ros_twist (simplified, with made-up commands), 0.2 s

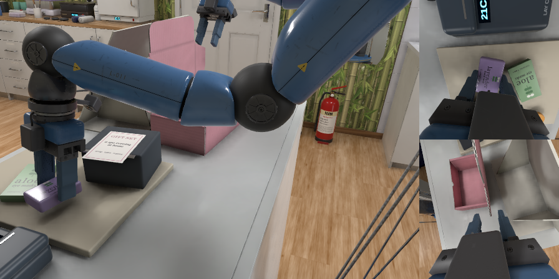R 689 -41 210, -13 52 -85, 97 24 0, 40. L 522 529 53, -2 15 -99, 99 11 0, 49. Base. Camera 19 720 381, 58 -68 -44, -75 -66 3

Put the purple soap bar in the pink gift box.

right_twist: {linear: {x: 0.000, y: 0.000, z: 0.000}, angular: {x: 0.00, y: 0.00, z: 0.00}}
right_gripper: {position: 0.040}
left_twist: {linear: {x: 0.001, y: -0.030, z: 0.206}, angular: {x: 0.00, y: -0.01, z: -0.18}}
left_gripper: {position: 0.037}
cmd_vel: {linear: {x: 0.000, y: 0.000}, angular: {z: 0.00}}
